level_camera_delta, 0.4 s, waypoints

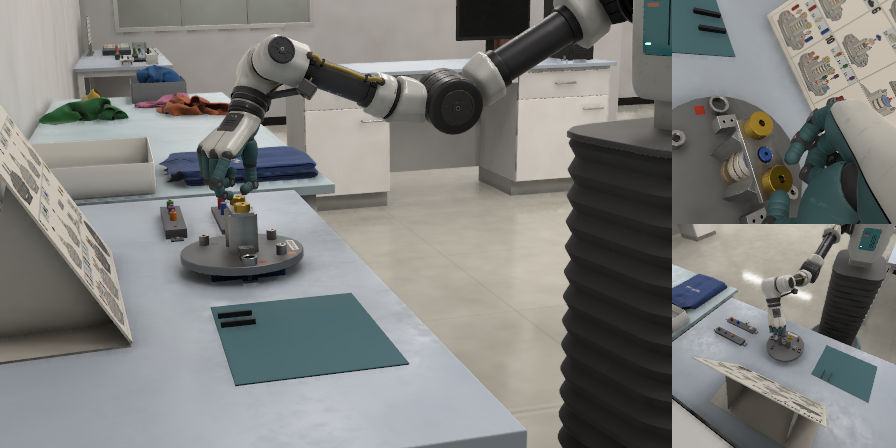R -166 304 1349, 0 100 0, -53 0 -85, 13, tips 17 26 106, 17 66 107, 6 43 74, -10 40 66, -21 40 59. Base. Camera 407, -1 25 97, 100 2 0

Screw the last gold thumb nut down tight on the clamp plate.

R500509500500499500502t500499501i500502501m500500501r500500501l499500500 B500500500
